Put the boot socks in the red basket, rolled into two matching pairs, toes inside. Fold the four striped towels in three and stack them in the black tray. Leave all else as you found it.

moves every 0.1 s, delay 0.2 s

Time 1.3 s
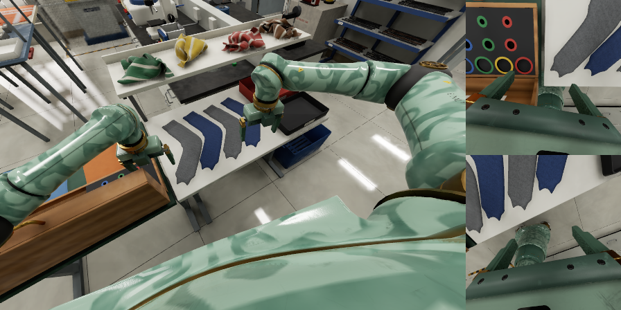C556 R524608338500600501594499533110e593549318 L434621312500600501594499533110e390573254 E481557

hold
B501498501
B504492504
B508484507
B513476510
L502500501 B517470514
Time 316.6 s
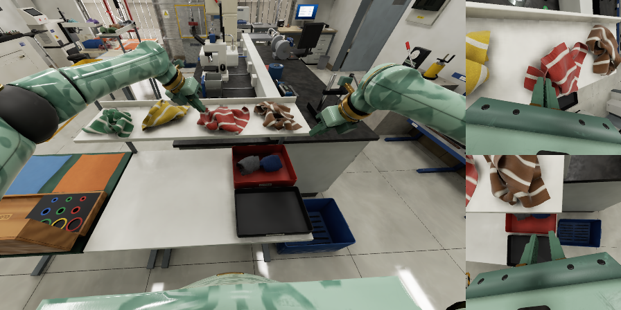C547 R570587346483589542595503531026e627549272 L473581378545585527586466462002e415537299 E497548

R490498488506486504500 L505466495507511505500
R489498488506486504504 L505467492507510505500
R486499487506485505500 L505467489508510505500
R484500487505485505505 L504469486509511505500
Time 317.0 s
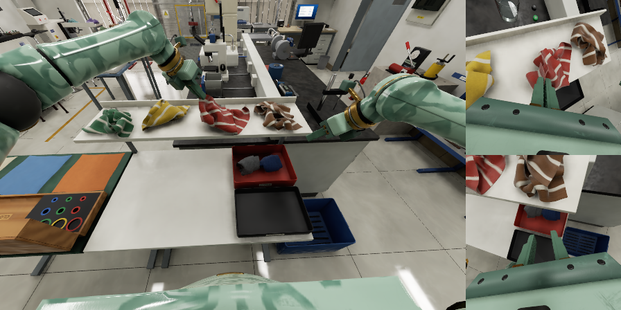C547 R566586342469584544586505551034e631549265 L475567375543585530581478446002e414530298 E497548

R484501488505486504500 L503470483509512505500
R482500489506487504504 L503470482508512505500
R482500488506486505500 L503470482508512506500e493481492
R482501488506486505505 L504471481508511506500
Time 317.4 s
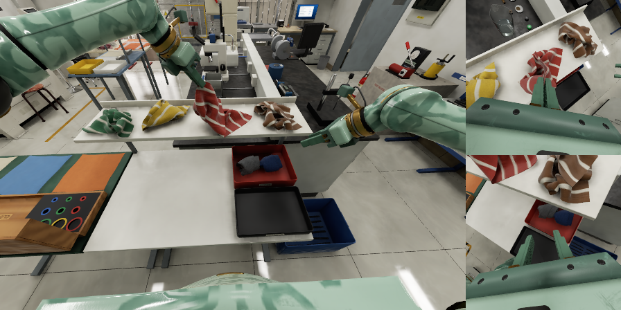C547 R560587337455578543573505568043e633550260 L477554369542584534572492431002e411524295 E497548

R483501488506486505500 L504471481508511505500
R482501488505486504503 L503472480508512505500
R482500489505487504500 L501478478508512505500
R481501490505487504500 L499484475508511505500
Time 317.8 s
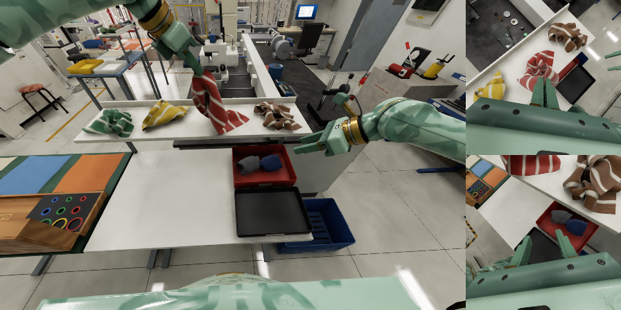C547 R552587332441571539557503582051e633551258 L479542361541583538560506420002e407517292 E497548

R481500491506487504500 L497491471508511505500
R480500492506487504504 L495497468508511505500
R480501492505487504500 L494500466508511505500
R481501492505488504500 L494501466508510505500
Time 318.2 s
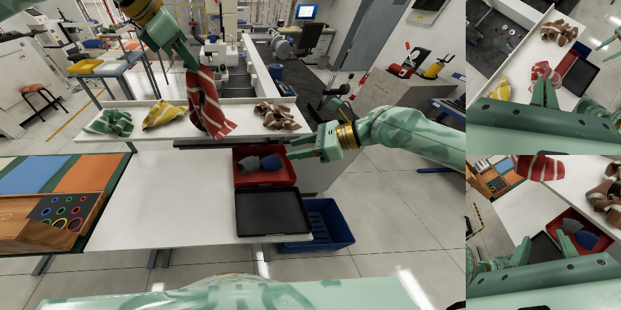C547 R544588328431565531540499592055e633553259 L478536350541581541545521413002e401514287 E497548

R481501492505488504500 L495501466507511505500
R481501492505488504504 L495501466507511505500
R481500493505488504500e493508510 L494501467507510505500
R483500494505489504500 L495501470507509505500
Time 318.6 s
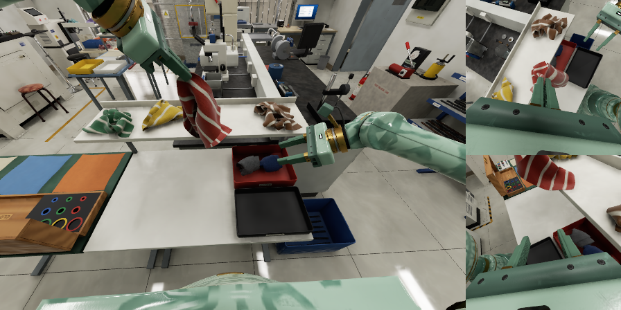C547 R536589325422559522523494597059e630558262 L476537336542579545529535411002e392516281 E497548

R488500495504491503500 L496500477505508504500
R492501496502494502500 L498500485502505502500
L499500493501502501500
L500500498
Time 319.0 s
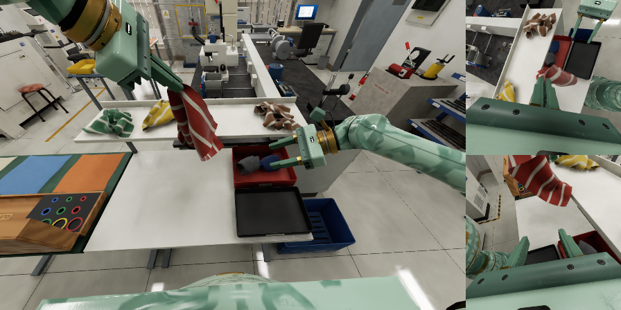C547 R529589323416553513508488599059e627562266 L473537324543577547516544412002e385517275 E497548

R500499499
R500499499
hold
hold
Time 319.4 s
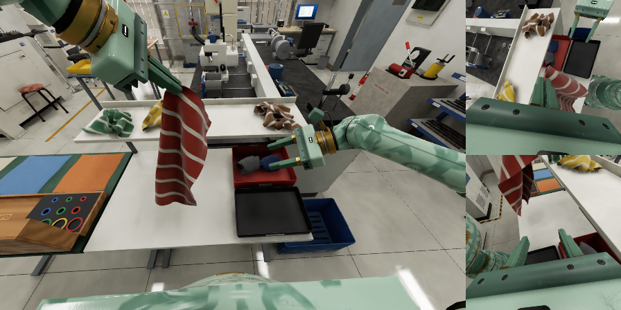C547 R529589322416553513508488599059e627562266 L473538324543577547515545412002e385517274 E497548

hold
hold
hold
hold
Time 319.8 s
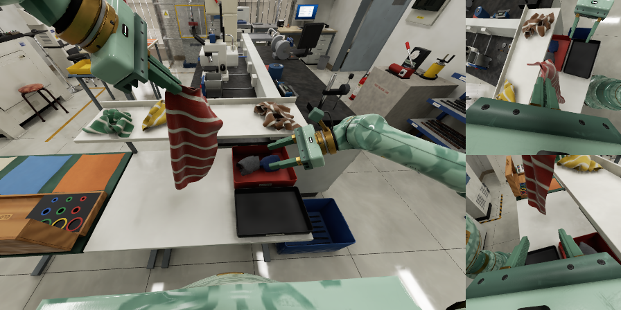C547 R529589322416553513508488599059e627562266 L473537324543577547515545412002e385517274 E497548

hold
hold
hold
hold
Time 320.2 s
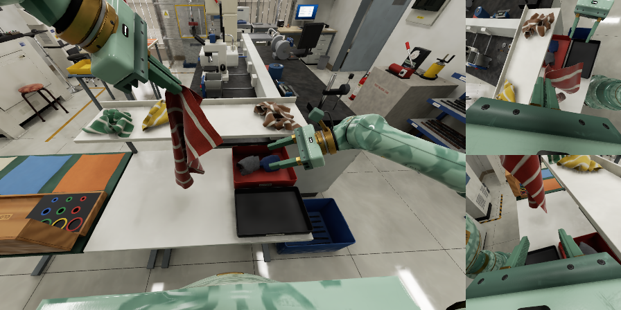C547 R529589322416553513508488599059e627562266 L473537324543577547515545412002e385517274 E497548

hold
hold
hold
hold
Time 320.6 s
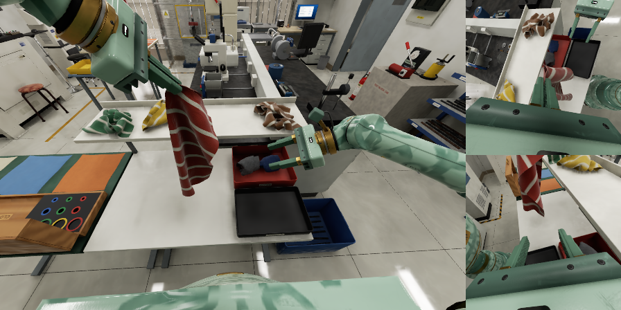C547 R529589322416553513508488599059e627562266 L473537324543577547515545412002e385517274 E497548

hold
hold
hold
hold
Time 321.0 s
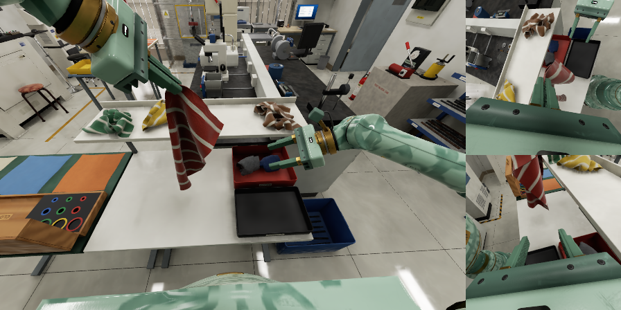C547 R529589322416553513508488599059e627562266 L473537324543577547515545412002e385517274 E497548

hold
hold
hold
hold
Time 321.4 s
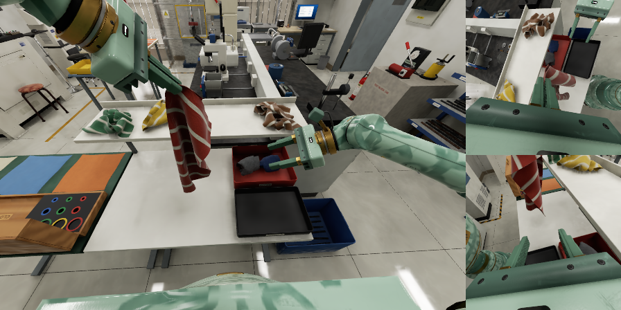C547 R529589322416553513508488599059e627562266 L473537324543577547515545412002e385517274 E497548

hold
hold
hold
hold
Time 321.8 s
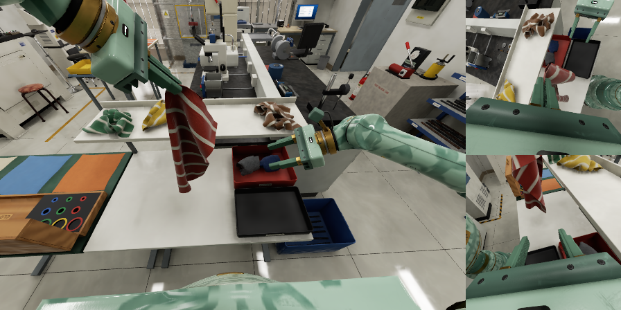C547 R529589322416553513508488599059e627562266 L473537324543577547515545412002e385517274 E497548

hold
hold
hold
hold
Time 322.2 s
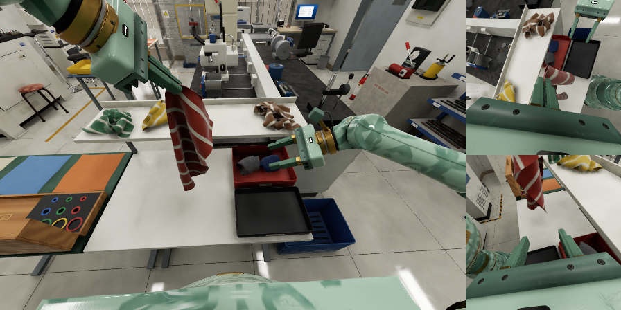C547 R529589322416553513508488599059e627562266 L473537324543577547515545412002e385517274 E497548

hold
hold
hold
hold
